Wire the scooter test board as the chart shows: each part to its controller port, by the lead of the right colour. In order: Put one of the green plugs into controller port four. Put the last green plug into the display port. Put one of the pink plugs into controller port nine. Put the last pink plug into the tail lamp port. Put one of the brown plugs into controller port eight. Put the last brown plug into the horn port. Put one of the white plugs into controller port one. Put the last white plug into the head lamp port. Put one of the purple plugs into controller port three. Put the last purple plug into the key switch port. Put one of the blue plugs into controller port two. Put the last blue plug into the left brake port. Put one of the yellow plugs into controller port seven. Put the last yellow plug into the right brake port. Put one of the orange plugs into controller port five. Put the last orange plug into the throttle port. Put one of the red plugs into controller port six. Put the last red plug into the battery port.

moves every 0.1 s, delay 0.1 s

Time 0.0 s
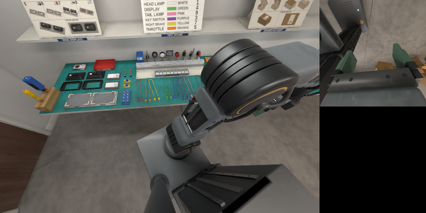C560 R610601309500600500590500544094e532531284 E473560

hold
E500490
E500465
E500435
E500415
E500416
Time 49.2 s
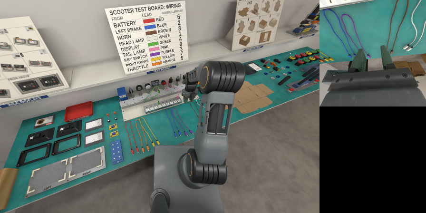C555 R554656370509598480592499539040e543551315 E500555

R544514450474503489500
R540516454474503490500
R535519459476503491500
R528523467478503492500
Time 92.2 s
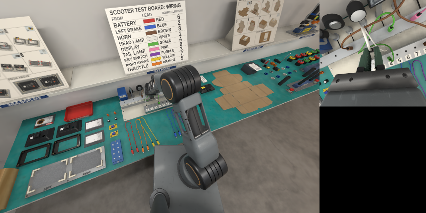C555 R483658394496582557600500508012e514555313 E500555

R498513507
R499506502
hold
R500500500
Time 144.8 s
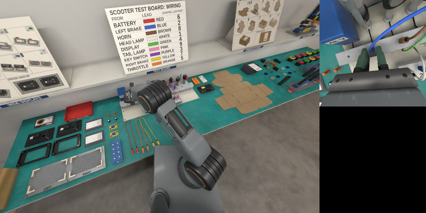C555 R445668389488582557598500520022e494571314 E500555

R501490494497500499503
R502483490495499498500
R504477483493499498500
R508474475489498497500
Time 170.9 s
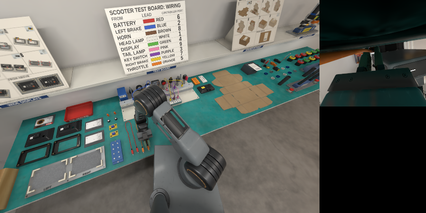C555 R479683298525557422595500530012e490577314 E500555

R513473513509499503500
R522470524516498505500
R530470533521497507500
R536472541524495509500
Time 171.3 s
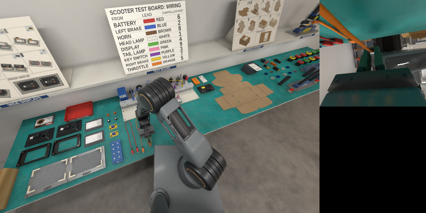C555 R484673304523568430595501531012e498564311 E500555

R539474547526493509500
R540478552526492510500
R541481555525491510500
R542483558525490511500
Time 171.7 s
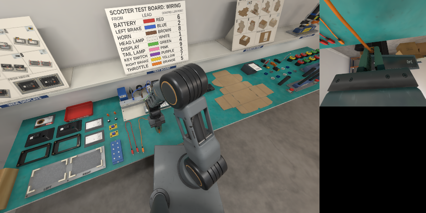C555 R499663322516590460592501539012e516547303 E500555

R541484559525491512500
R540485558525493513500
R538484556525495513500
R533480554525497514500
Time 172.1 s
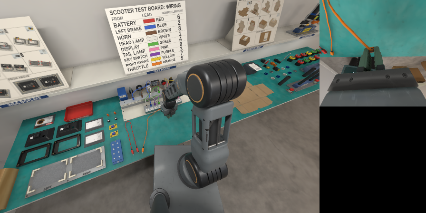C555 R516656346501600495586502550012e530540297 E500555

R525476553525500514500
R514474554524501513500
R502477553522501512500
R488488546518500511500
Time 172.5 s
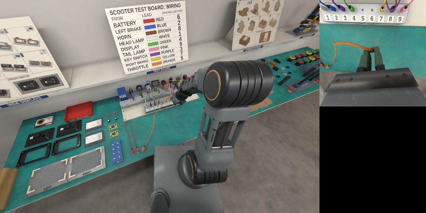C555 R526647368482594529585500552012e538539295 E500555

R479500536514500508500
R475513521509500506500
R475522509506501504500
R477527499503502502500
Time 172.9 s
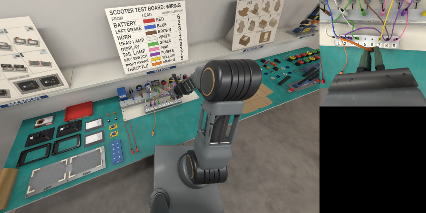C555 R520646382472584547586500552012e538542302 E500555

R480529495501503500500
R482528495500503500500
R484528499500502500500
R486527506
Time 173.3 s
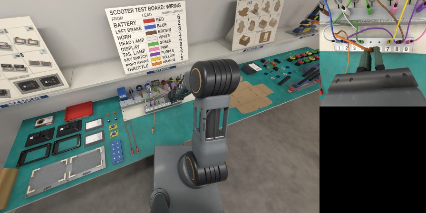C555 R512658381473582550588500548012e533547309 E500555

R488525512500501500500
R492518512
R496511509
R498505505
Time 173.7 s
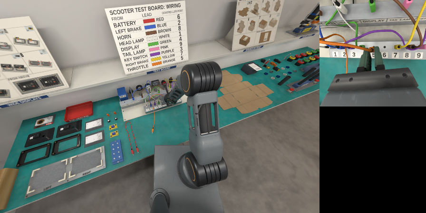C555 R507668385474583550588500547012e529554317 E500555

hold
R500500500
hold
hold
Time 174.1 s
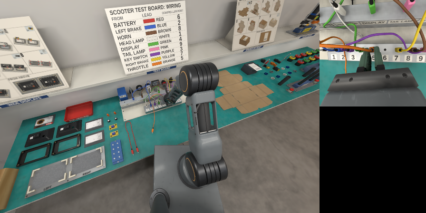C555 R506669386474582550588500547012e528555318 E500555

hold
R501503499501501501500
R502507498
R502509498
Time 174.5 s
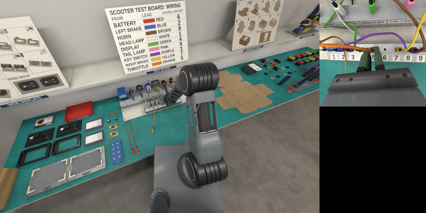C555 R506669386473582551588500547012e528555319 E500555

R501509499
R500510500
R500512500
R501514500
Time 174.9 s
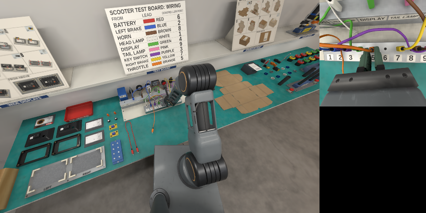C555 R507673386473581551589500546012e528558321 E500555

R501516500
R501514500
R501510499
R501505499
